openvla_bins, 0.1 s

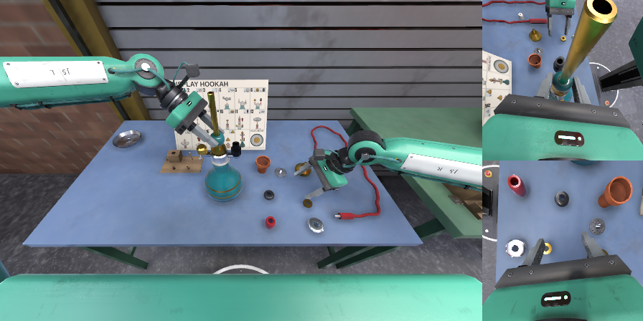R 213 81 548, -45 54 71, -24 -84 49, 75. L -69 -65 448, 69 61 40, -27 72 -64, 40. Base. Head 0 48. Camera 540, 0 -67 -75

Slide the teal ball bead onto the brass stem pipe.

133 139 119 119 117 115 175 128 128 128 128 128 128 70 128 128 128 128 128
